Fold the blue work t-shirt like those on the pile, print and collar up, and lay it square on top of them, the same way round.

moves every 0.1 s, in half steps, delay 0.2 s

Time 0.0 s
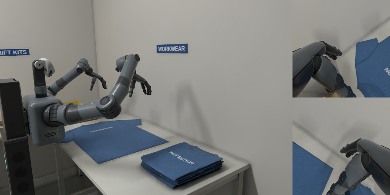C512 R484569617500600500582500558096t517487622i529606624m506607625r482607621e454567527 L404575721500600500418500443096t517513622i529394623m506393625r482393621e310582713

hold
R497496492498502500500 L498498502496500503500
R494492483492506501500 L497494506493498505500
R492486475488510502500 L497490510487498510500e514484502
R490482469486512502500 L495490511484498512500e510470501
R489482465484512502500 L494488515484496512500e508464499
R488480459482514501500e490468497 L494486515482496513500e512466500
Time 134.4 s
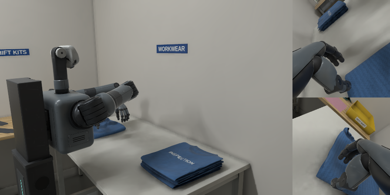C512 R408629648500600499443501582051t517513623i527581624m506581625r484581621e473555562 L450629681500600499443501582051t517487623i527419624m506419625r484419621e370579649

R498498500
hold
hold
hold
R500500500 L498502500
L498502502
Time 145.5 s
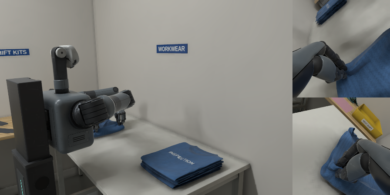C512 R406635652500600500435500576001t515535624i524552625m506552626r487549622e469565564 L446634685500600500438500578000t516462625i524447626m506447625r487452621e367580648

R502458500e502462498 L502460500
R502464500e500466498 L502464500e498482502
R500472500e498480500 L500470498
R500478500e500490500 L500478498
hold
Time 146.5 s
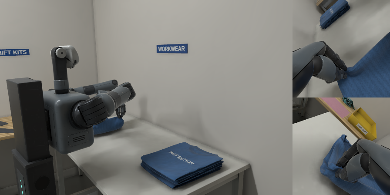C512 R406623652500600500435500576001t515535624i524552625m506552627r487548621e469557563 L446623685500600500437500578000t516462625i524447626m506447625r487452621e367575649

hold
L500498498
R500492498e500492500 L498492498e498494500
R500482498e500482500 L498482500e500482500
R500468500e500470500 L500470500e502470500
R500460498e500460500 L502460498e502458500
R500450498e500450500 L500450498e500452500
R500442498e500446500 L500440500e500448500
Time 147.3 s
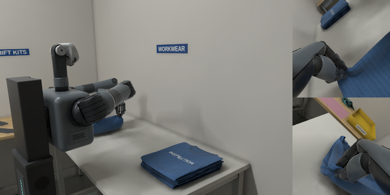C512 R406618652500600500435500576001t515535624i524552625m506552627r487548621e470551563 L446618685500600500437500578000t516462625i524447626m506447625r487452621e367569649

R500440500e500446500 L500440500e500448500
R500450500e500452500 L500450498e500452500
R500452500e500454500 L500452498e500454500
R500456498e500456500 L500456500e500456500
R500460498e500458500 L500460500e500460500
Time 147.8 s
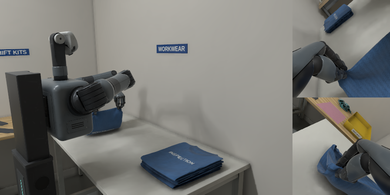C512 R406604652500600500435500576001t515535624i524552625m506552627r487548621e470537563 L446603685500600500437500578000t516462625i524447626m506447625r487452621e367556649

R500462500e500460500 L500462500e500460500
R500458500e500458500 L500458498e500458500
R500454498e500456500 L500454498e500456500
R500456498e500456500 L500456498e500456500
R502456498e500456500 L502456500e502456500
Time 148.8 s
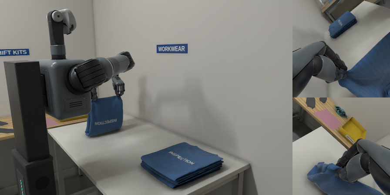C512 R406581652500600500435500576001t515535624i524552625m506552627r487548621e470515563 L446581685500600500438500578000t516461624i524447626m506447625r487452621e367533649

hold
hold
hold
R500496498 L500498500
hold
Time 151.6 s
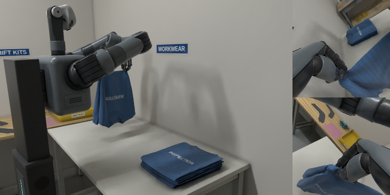C512 R431535629501600501421500561001t516535624i524552625m506552627r487548621e495495540 L463535670500600499422500563000t516461624i524447626m506447625r487452621e372517650

R578488437495476497500 L539486462500476498500
R582488436495474495500 L541488460497474496500e500490500
R582490436495472495500 L541490460497474496500
R582492438495472495500 L539492458500474498500
R581494442495474495500 L539494458500474498500
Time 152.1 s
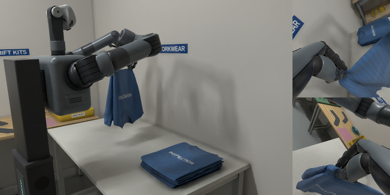C512 R452532613504600499409504541001t516535624i524552625m506552627r487548621e506499526 L474532660502600499410502543000t516461624i524447626m506447625r487452621e372516649

R581496442497476494500 L539496458499474496500
R583498444497476492500 L538498456499476496500m500511494
R583498444495476491500 L538498456499476496500
R581498446494474489500 L540498456499476496500
R581498446496476488500 L540498454499476494500
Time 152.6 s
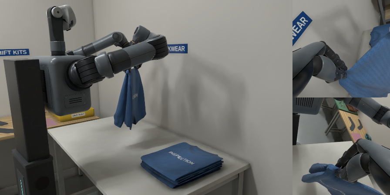C512 R474531597509600499402509519001t516535624i524552625m506552627r487548621e510501514 L485531648505600499402505521000t515461624i524447626m506447625r487452621e375515649

R582498448498476486500 L538500454499476494500
R582498450498476486500 L538498452499476494500e526492496
R580498451498476486500 L538498454499476496500e525486494
R578500453500476484500 L538500452499476496500e533490493
R578498453500478484500 L540500452501476496500e539498493
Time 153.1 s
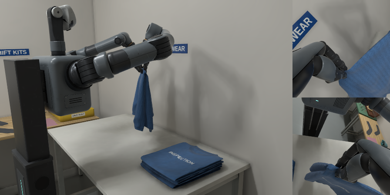C512 R496530584520598501402520496001t516535624i524552625m506552627r487548621e512500505 L495530636509600500400509499000t515461624i524447626m506447625r487452621e382513648

R579498455500478486500 L539500450501478494500
R577500455500478488500 L540500452501480496500
R575500455500480488500 L540498452499480496500
R573500456502482488500 L540500452499480496500
R571500458502482488500 L538500450501480496500
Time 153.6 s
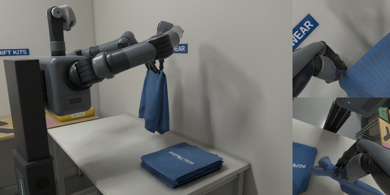C512 R518530572531595508408532476001t516535624i524552625m506552627r487548621e512500496 L506530623513599503403513478000t515461624i524447625m506447625r487452621e394513645

R569498458503482490500 L538500450502482498500
R567498460503482490500 L538498452502482498500
R565500461503484490500 L538500452502484498500
R565500461503484490500 L538500454501484496500e550484467
R562498463503484492500 L536500455501484496500
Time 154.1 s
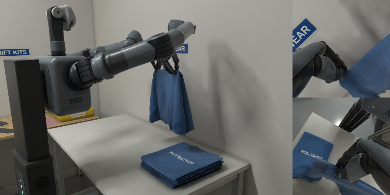C512 R537530562538591517417542463001t516535624i524552625m506552626r487548621e512500489 L517530610516599506409517462000t515461624i524447625m506447625r487452621e409511638

R560498465503486492500 L534498455502486498500
R558500466503486492500 L534500457502488498500
R556500466505488491500 L535500459502488498500
R552500469505488491500 L533500459502488498500
R546498469503490492500 L531500463502488498500
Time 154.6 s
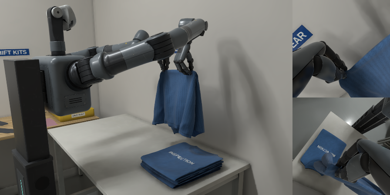C512 R553530553542587525426549453000t516535624i524552625m506552626r487548621e511500483 L527530598517598510415520450000t515461624i524447625m506447625r487452621e421509628

R528498480501494496500 L517498479
R509498495 L503498494
hold
hold
hold
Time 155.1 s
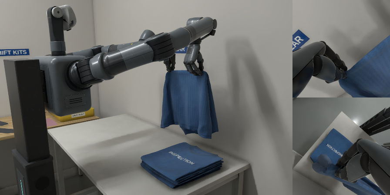C512 R562531548543585530431553450000t516535624i524552625m506552626r487548621e511500482 L532530591518598512419522445000t515461624i524447625m506447625r487452621e427508622

hold
L500500500
R499500496 L500500500
hold
R498498500
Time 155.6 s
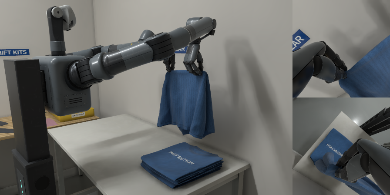C512 R562531548543585530431553450000t516535624i524552625m506552626r487548621e511500482 L532530591518598512419522445000t515461624i524447625m506447625r487452621e427508622

hold
hold
hold
hold
hold
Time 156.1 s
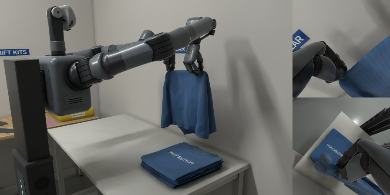C512 R562531548543585530431553450000t516535624i524552625m506552626r487548621e511500481 L532530591518598512419522445000t515461624i524447625m506447625r487452621e427508622

hold
hold
R498498500 L497500505
hold
hold
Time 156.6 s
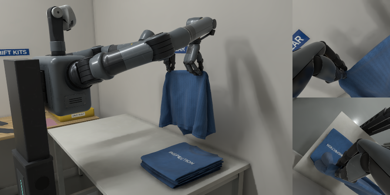C512 R562531548543585530431553450000t516535624i524552625m506552626r487548621e511500481 L532530591518598512419522445000t515461624i524447625m506447625r487452621e427508622

hold
hold
hold
hold
hold
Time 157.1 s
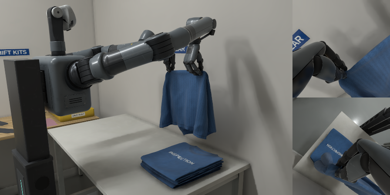C512 R561530548543585530431553450000t516535624i524552625m506552626r487548621e511500481 L532530591518598512419522445000t515461624i524447625m506447625r487452621e427508622

hold
hold
hold
hold
hold
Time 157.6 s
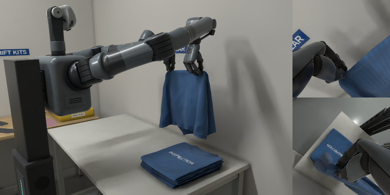C512 R561530548543585530431553450000t516535624i524552625m506552626r487548621e511500481 L532530591518598512419522445000t515461624i524447625m506447625r487452621e427508622

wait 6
R502498500500500498500 L500498500
R512498496501500496500 L514500496502500498500
R523498493505500491500 L529502492505500495500
R535500489507502491500 L537502489507500493500
R539500487507500491500 L539502489507502493500
R539502489505500491500 L539502493507502491500
R539502493505500489500 L540502496507500489500e516498473
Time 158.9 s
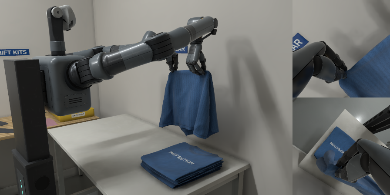C512 R567530547548582533434558452000t516535624i524552625m506552626r487548621e511500480 L539530589522596515421527445000t515461624i524447625m506447625r487452621e431508616

R540502496507500489500 L540504498507500489500
R542502496507500489500 L540504500507500489500
R542502498507500489500 L540506500507500489500
R544504498509500489500 L543506502509500489500
R548510499508500487500 L547512506510500486500
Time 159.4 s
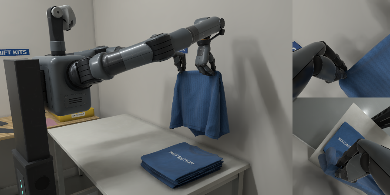C512 R579531545555575537440566455000t516535624i524552625m506552626r487548621e511501481 L550531588531593521424537447000t515461624i524447625m506447625r487452621e436509608

R551516503508500487500 L551518507510500484500
R549522505508500487500 L550524509508502487500
R543526506508500487500 L542530512508502487500
R531532508507500491500 L530536512509500489500
R519538507503500494500 L518542512507500491500
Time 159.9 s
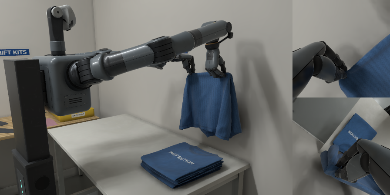C512 R592535547563566542448575461000t516535624i524552625m506552626r487548621e513504483 L563535589541587528428550451000t515461624i524447625m506447625r487452621e441515598

R511544507501500496500 L510548511505500493500e501518496
R505552505502500498500e501512494 L505554509e499508496
R498554500502500498500 L499556504502500498500e500502500
R489548491 L490550497
R475538479 L474540485
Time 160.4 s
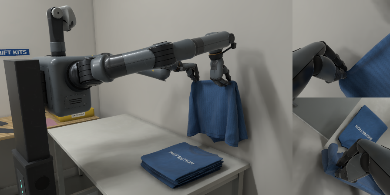C512 R597547549565562544451579463000t516535624i524552625m506552626r487548621e513508482 L568547591547582532432557454000t515461624i524447625m506447625r487452621e442519595

R462526473 L462526477
R455514470 L456514474
R451508470 L452506472
R453508470 L454508472
R460514471 L460514475e491492521
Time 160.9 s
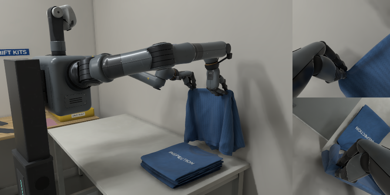C512 R589555543566561544452579463000t516535624i524552625m506552626r487548621e510508470 L560555585548582532432558454000t515461624i524447625m506447625r487452621e439519603

R464522477 L465524479e494498515
R465530479500500502500 L467530480e494502513
R467532478 L467532482
R469532478 L469530482
R469526480e482486472 L471526480
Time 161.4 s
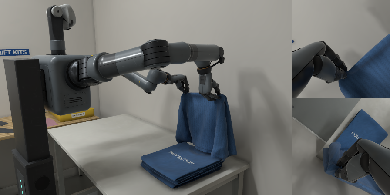C512 R579561537566561544451579463000t516535624i524552625m506552626r487548621e505508460 L550561579548582532432557454000t515461624i524447625m506447625r487452621e437520607

R469528480 L471528482
R471528480 L473526482500500502500
R473528482 L473530484
R475526481 L477526483
R477524483 L482522486
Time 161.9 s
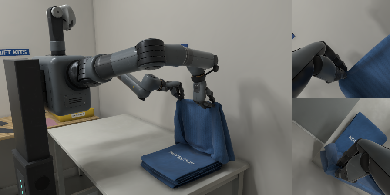C512 R572568532566561544451579463000t516535624i524552625m506552626r487548621e501506454 L543568574547582532432557454000t515461624i524447625m506447625r487452621e437522608

R486514490 L487514492
R494504497
hold
hold
hold
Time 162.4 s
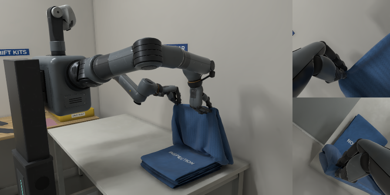C512 R569572529566561544451579463000t516535624i524552625m506552626r487548621e499505452 L539572572547582532432557454000t515461624i524447625m506447625r487452621e437524608

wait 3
R500500498
hold
R495504497502500500500 L496504499
R483516492 L486516490502498500500
R469530482502500502500 L475528479502498498500
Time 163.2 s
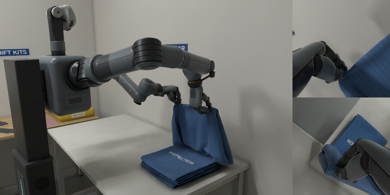C512 R569572529566561544451579463000t516535624i524552625m506552626r487548621e499505452 L540572572547582532432557454000t515461624i524447625m506447625r487452621e437524608

R464538475 L468536476
R462544473 L462542475e503516494
R460546473502500498500 L460546473502500500500
R456550472 L455550470
R453552468 L455552470
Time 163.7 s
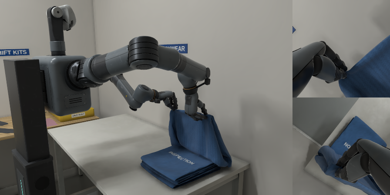C512 R561582524565561545451579464000t516535624i524552625m506552626r487548621e494504447 L532581566548581533433558454000t515461624i524448625m506447625r487452621e437529607

R451554470 L453554470502500498500
R449556471 L451556470e502530484
R451556468502498500500 L451558468502500498500e501530480
R449558467 L449560467e496544482
R449558467502500498500 L449560467502500500500e484572486
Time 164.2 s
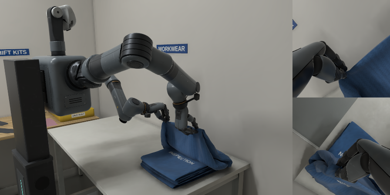C512 R548596516566560545452580464000t516535624i524552625m506552626r487548621e490502443 L520596558549580534434560455000t515461624i524448625m506447625r487452621e437537603

R449556469 L449558469504500497500e476582487
R451556468 L451558468e471582482
R451556468500500500500 L451558468504500497500e467580478
R453554468 L451556468504500497500e464578475
R453552468502500498500 L453554468e460574475
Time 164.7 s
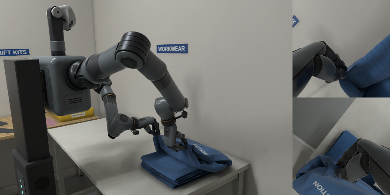C512 R535612507567558546453581465000t516535624i524552625m506552626r487548621e488503442 L507611550551579535435562456000t515461624i524447625m506447625r487452621e431558598

R455548470 L455550470502500498500e456570474
R456544472 L458546474t506466484e454564476
R460538473 L460540473e454556476
R462532475 L462534475e459546478
R469526480 L469528478e467534480
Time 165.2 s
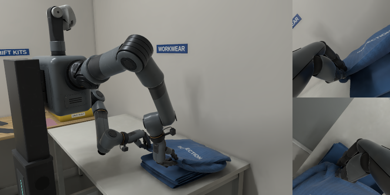C512 R524625499568557547454582466000t516535624i524552625m506552626r487548621e490505442 L495624542552577537437564457000t515461624i524448625m506447625r487452621e419576592

R482514488 L482516490e482518490
hold
hold
hold
R500500500
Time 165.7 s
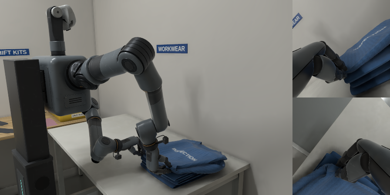C512 R519629496568557546454582466000t516535624i524552625m506552626r487548621e491506442 L490629538553577537437564456000t515461624i524448625m506447625r487452621e415580589

R500500500
hold
hold
hold
hold
hold
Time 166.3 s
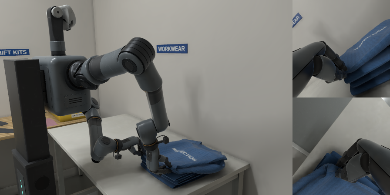C512 R519629496568557546454582466000t516535624i524552625m506552626r487548621e491507442 L491629538553577536437564456000t515461624i524448625m506447625r487452621e415580589

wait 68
R500498500t505534485i499482492m500487493 L498500498t506467484m500510495
R500494500500498502500t503523491i499492496m500496496r499506501 L496498499500502500500t504479491i499509496m500502498r499493501e490508501
R498494498t501500498i501510500m500512499r499516501 L494496499t502502498i501491500m500489500r499484501e484512500
R497494496500500500500t501484499i502519500m500524500r498524500 L494496499t502519500i502479500m500484500r497472502e486512500
R495494497t501480499i502522499m500519499r498518499 L495494495t502524500i502479500m500480500r498481500e488510498
R493494495t500481500i502517499m500513498r499509499 L495494495i502484499m500486499r499490499e487510496
R493496495t500492500i501508500m500505499r499507499 L493496495t500508499r500495498e487510496
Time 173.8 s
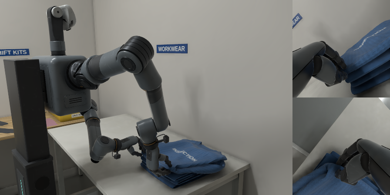C512 R518628496567558547454582466028t517525623i525568625m506571626r485569622e489505442 L489628538553577536436564457026t517474624i525431625m506432625r485429623e412583589

R491496495 L491496495m500498500e487510496
R489494495 L489496495e487512496
R489494493t500501500 L489494493r500499500e485512496
R487494492498500502500 L487492492e485512496
R486490490497500505500 L486490490498500502500e483512496
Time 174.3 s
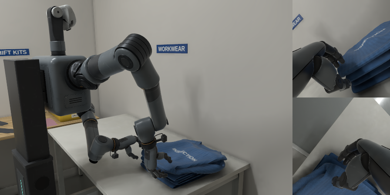C512 R516627494567558547454582466042t517517623i526576625m506576625r485576621e488504441 L487627536553577536436564457042t517482623i526424624m506424625r485424621e408585588

R486484490495500507500 L486484490495500507500e477514497
R487476492493500509500 L486476490493500511500e473516496
R489464493490500514500 L489464491490500514500e471516498
R495454495488500516500 L493456495488500516500e471516496
R504444501488500516500 L502446502488500518500e477512493
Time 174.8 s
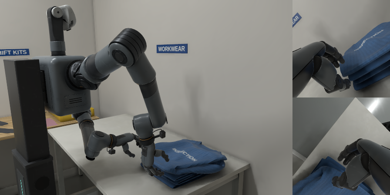C512 R512621491562565543448576461042t517518623i526576625m506576625r485576621e482498439 L483621534547583532432556454042t517483623i526424624m506424625r485424621e402589587

R511438509488500516500 L511436507490500516500
R520436515490500516500 L520434513490500514500e515492504
R531436520492502515500 L530434524490502514500e538476523
R543446518494510517500 L538440543492510515500e541466549
R553458517499518518500 L541448561496518517500e529466563
